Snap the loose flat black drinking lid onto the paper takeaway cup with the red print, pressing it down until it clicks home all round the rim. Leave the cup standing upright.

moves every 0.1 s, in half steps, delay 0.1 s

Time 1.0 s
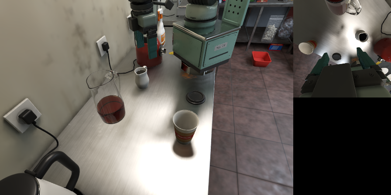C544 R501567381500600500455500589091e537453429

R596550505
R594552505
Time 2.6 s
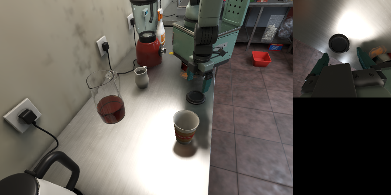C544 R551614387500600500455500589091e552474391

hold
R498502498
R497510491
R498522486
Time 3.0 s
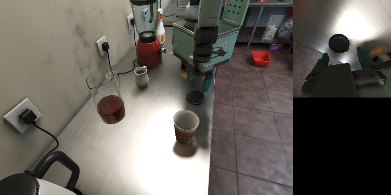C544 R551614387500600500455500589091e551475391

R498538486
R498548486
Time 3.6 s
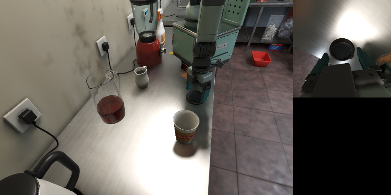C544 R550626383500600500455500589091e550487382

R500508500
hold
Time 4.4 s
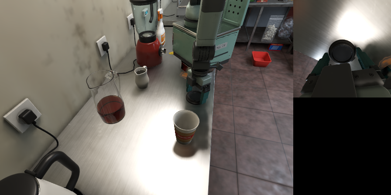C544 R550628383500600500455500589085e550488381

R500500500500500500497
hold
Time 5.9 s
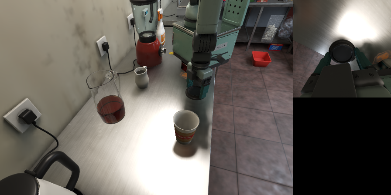C544 R548615379500600500455500589078e550477388

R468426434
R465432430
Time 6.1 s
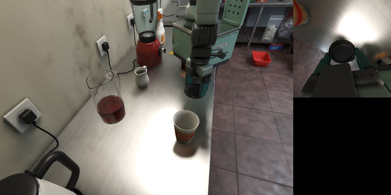C544 R544607372500600500455500589078e549471394

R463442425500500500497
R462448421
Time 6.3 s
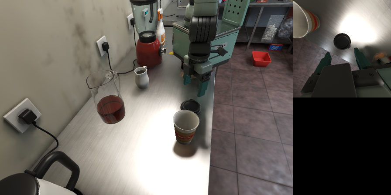C544 R541600365500600500455500589076e548468398

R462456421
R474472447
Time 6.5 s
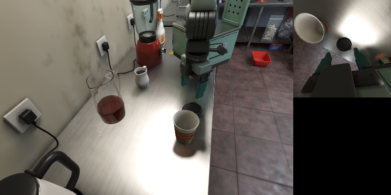C544 R537595356500600500454500589073e547467399

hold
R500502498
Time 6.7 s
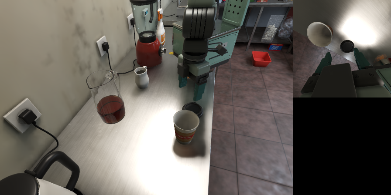C544 R534592352500600500455500589073e546468399

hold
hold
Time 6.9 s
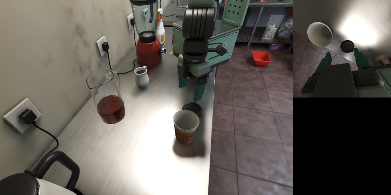C544 R534593352500600500455500589073e546468399

R510510514500500500518
R520522529
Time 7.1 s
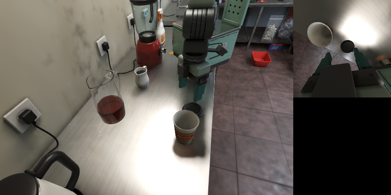C544 R535593353500600500455500589077e546468398

R528538539
R531554544
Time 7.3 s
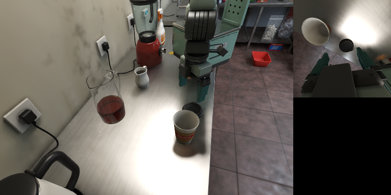C544 R537596356500600500455500589091e547468398

R528570537
R520578526
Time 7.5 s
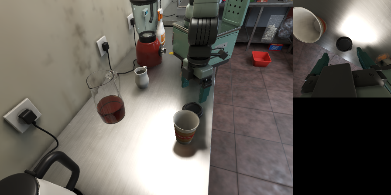C544 R540602360500600500455500589091e548469396

R512576516
R507566509
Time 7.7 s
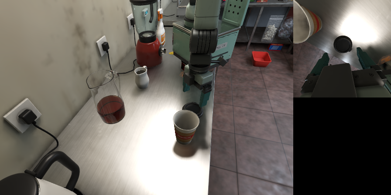C544 R542613363500600500455500589091e548477389

R501550504
R500534502
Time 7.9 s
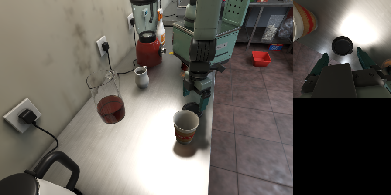C544 R543617363500600500455500589091e548479387

R500518500
hold
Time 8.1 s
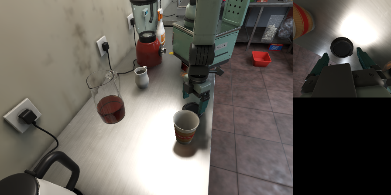C544 R543621363500600500455500589091e547483385

hold
hold
R500520500500500500497
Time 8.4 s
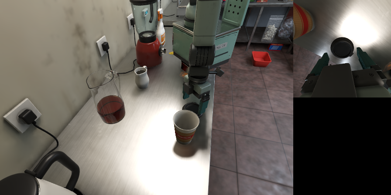C544 R543621363500600500455500589091e547483384

R500538500
R500538500
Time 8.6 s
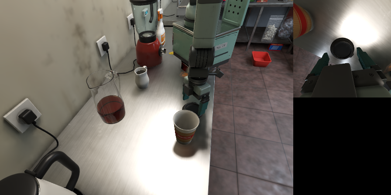C544 R543624363500600500455500589091e547485384

R500526500500500500497
R500514500
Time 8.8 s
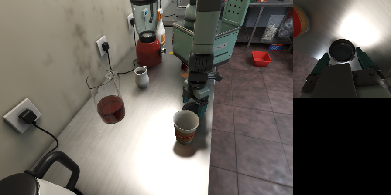C544 R543627363500600500455500589085e547488381

hold
hold
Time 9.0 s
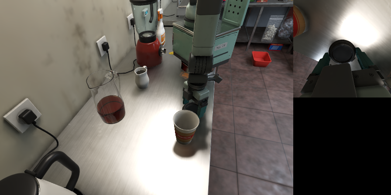C544 R543628363500600500455500589085e546490380

R500500500500500500497
hold
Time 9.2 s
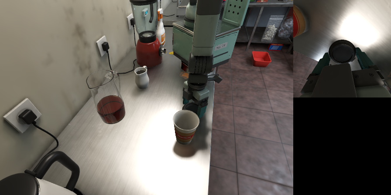C544 R543628363500600500455500589082e546490380

R500500500500500500497
hold
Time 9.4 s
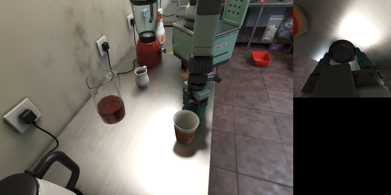C544 R543628363500600500455500589079e546490380

R500500500500500500497
hold
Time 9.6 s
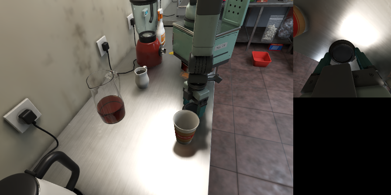C544 R543628363500600500455500589079e546490380

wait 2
R500482500
R500462500
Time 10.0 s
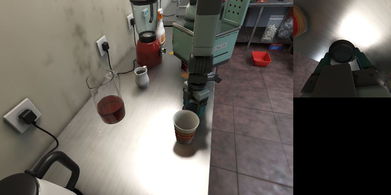C544 R543628363500600500455500589079e546490380

R498440498
R496424497
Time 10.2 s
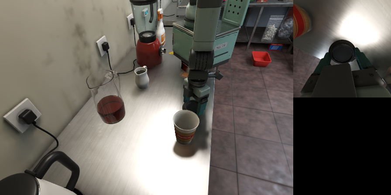C544 R543623363500600500455500589079e547487382

R495410491
R492406485
